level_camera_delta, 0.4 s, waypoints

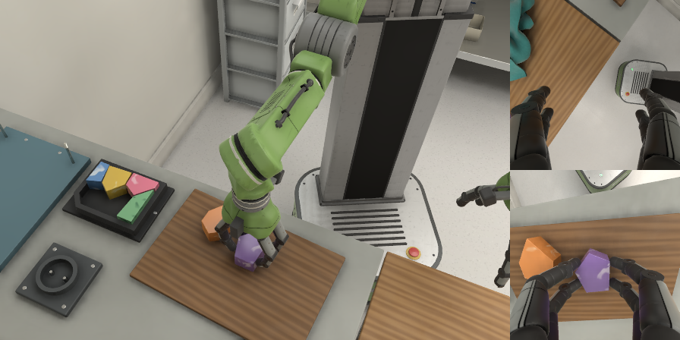R -8 811 463, -1 100 0, 85 1 -53, 41, tips 18 -28 147, 18 29 147, -18 29 148, -18 -29 147. L 383 725 428, -16 99 -2, -16 -1 99, 126, tips 18 74 147, 18 -74 147, -18 -74 147, -18 74 147. Base. Camera 852, 0 79 62, 100 0 0

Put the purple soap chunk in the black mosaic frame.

R500495500500500500482t500514496i500480494m500478493r500521493 L500500500500500500500 B500500500
